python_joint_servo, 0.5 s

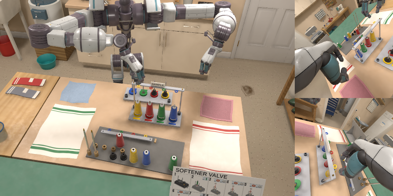R joints 115 41 -97 131 66 -66 66, 520 26 311, 0 1 -100, 84 54 0, 35, tips 21 30 153, 34 86 155, 9 85 154. L joints 99 92 -78 116 105 -63 -17, 524 454 335, 0 0 -100, -77 64 0, 15, tips 24 -33 134, 26 -82 136, 8 -55 93. Torso joints 550. Base. Camera 1786 -71 1372, -71 9 -69, 12 99 1
right.servo_j([2.004, 0.707, -1.694, 2.293, 1.143, -1.153, 1.154])
right.gripper.move(0.035)
right.move_thumb(0.021, 0.030, 0.153)
right.move_index(0.034, 0.086, 0.155)
right.move_middle(0.009, 0.085, 0.154)
left.servo_j([1.725, 1.611, -1.362, 2.029, 1.827, -1.099, -0.302])
left.gripper.move(0.015)
left.move_thumb(0.024, -0.033, 0.134)
left.move_index(0.026, -0.082, 0.136)
left.move_middle(0.008, -0.055, 0.093)
torso.move(0.550)
base.move(0.000, 0.000, 0.000)

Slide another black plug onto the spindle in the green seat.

right.servo_j([1.969, 0.705, -1.741, 2.151, 1.047, -1.290, 1.379])
right.gripper.move(0.034)
right.move_thumb(0.021, 0.029, 0.153)
right.move_index(0.034, 0.085, 0.155)
right.move_middle(0.009, 0.084, 0.154)
left.servo_j([1.725, 1.610, -1.363, 2.028, 1.827, -1.100, -0.302])
left.move_thumb(0.024, -0.033, 0.133)
left.move_index(0.025, -0.082, 0.135)
